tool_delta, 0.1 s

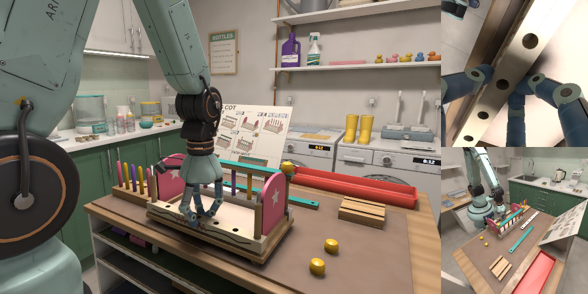R -44 293 527, 0 100 0, 56 0 83, 13, tips 0 -31 146, 6 5 144, -4 5 145. Base. Camera 354, 0 24 97, 100 1 0

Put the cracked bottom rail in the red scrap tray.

R500500498500500500521t500536481i465479462m536477458
